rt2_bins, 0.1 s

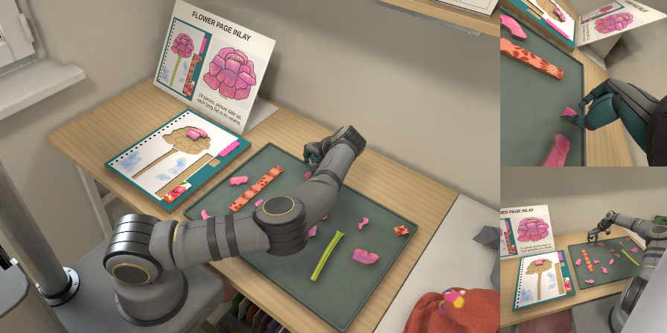R 589 -42 34, 1 3 -100, 47 88 3, 10, tips 13 24 104, 13 55 105, 5 37 63. Base. Camera -141 -419 845, 55 44 -71, 64 -77 1

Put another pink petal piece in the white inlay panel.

0 128 128 126 128 128 128 228 128 130 128 128 128 128 128 128 128 128 128 128
